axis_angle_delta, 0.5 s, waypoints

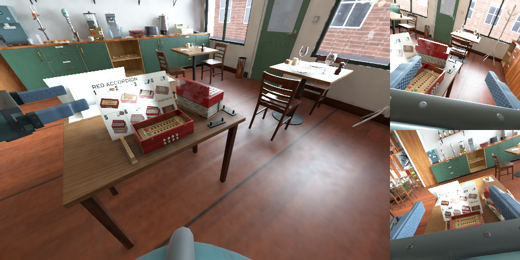R 398 -194 609, 83 56 -7, 55 -83 -9, 110. L 420 241 397, 75 -65 -7, -66 -75 1, 110. Base. Head -4 38. Camera 115 -7 534, 78 -6 -62, -7 -100 0

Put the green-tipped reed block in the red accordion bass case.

right position: 0.0 0.1 0.0; rotation: -0.85 0.47 -0.23 0.1
left position: 0.0 0.1 0.0
base: -2.9 8.6 -8.6
